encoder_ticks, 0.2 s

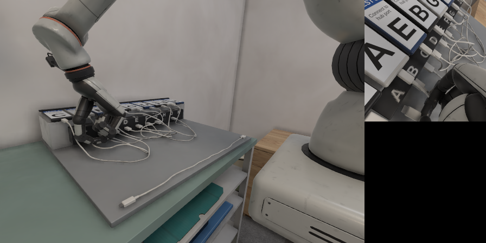R joints -27 40 87 -39 75 107, 623 229 38, 1 31 -95, -3 -95 -31, 0, tips 23 58 156, 27 75 158, 10 64 89, -14 62 79, -32 60 72. Torso joints 507. Base. Camera 122 427 254, 62 -74 -27, -76 -65 5
1742,2503,3037,1600,2902,3270,0,23,58,156,27,75,158,10,64,89,-14,62,79,-32,60,72,507,0,0,2048

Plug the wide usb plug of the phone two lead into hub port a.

1740,2499,3045,1602,2902,3271,0,26,70,149,29,63,151,10,64,88,-14,62,78,-31,60,72,507,0,0,2048
